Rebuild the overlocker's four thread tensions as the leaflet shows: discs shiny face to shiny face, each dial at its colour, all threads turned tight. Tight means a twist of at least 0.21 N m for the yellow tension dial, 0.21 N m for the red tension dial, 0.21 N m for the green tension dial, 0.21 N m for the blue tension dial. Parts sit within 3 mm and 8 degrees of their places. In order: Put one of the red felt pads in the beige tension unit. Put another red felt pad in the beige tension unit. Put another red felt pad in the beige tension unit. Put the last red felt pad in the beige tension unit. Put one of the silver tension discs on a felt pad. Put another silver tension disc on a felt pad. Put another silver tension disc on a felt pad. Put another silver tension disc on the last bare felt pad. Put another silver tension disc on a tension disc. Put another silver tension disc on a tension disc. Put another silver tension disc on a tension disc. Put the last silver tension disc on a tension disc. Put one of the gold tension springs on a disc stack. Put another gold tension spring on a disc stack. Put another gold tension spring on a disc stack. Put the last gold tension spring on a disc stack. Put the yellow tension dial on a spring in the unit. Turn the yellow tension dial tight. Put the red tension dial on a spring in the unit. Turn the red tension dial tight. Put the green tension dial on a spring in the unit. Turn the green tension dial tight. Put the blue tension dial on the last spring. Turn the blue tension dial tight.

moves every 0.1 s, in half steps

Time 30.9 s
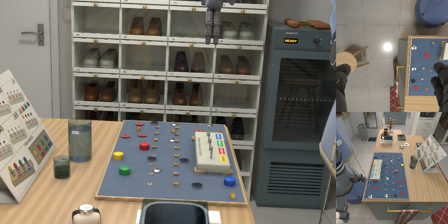C516 R547565744500600500493500400152t500408677i515590678m485590678e658463747

R503496497
hold
hold
R501498498
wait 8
R504498499
R506498500
R508498500498502501500
R509498502
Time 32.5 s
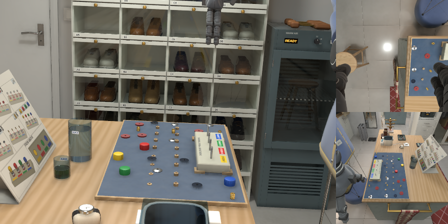C516 R547565745500600500493500400152t500408677i515590678m485590678e658464747

R509500503499502502500
R511500503499504502500
R513502502498504501500
R513502502498504501500
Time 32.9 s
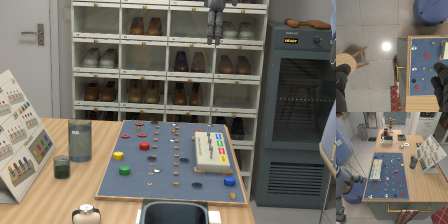C516 R549566746499600498491498400152t500408677i515590678m485590678e661466749

R514502504498504501500
R514504506496504501500
R516506506496504501500
R516506506497504503500e521518513
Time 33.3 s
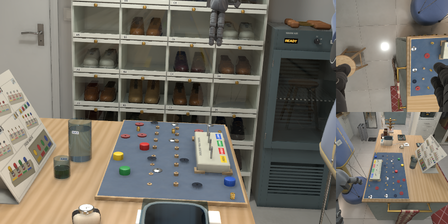C516 R552567747498600496488495401152t500408677i515590678m485590678e665469752

R518506505497504503500
R518508503496506501500
R518510505494506502500
R518512505494506502500
